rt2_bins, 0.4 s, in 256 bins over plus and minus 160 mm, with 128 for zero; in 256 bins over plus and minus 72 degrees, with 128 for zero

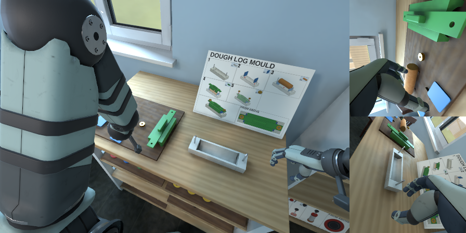R 438 -177 958, 0 1 -100, 53 85 1, 44, tips 12 11 104, 20 67 105, 5 67 105, -9 34 56. L 409 374 911, 0 59 -81, -100 0 0, 51, tips 13 4 105, 12 -83 106, 5 -37 62, -9 -33 55. Base. Head 24 47. Camera 126 32 1400, 62 28 -73, 41 -91 0

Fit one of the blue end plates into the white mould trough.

0 128 128 128 128 128 128 116 128 128 128 128 128 128 128 128 128 128 128 128 120 144 115 139 127 126 90 128 128 128 128 128 128 128 128 128 128 128 128 128 128 128 128 128
